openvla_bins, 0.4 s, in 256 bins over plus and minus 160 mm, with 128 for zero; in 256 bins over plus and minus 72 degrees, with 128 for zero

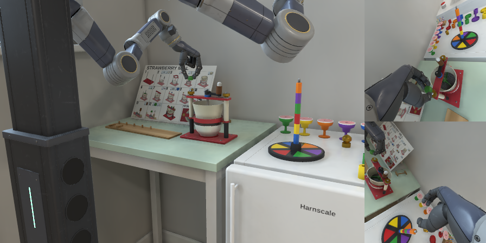R 327 -246 1078, 3 97 23, 13 -23 96, 40, tips 15 19 124, 24 75 125, 7 74 125, -10 40 66, -21 39 59. L 33 -180 1303, 2 97 23, -98 7 -21, 14, tips 15 -30 124, 24 -59 126, 6 -59 125, -10 -42 56, -22 -42 51. Base. Camera 1218, -3 -97 -23

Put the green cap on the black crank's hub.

128 128 128 128 128 128 108 128 128 128 128 128 128 128 128 128 128 128 128 128 128 128 173 132 110 127 107 123 1 128 128 128 128 128 128 128 128 128 128 128 128 128 128 128 128 128 128
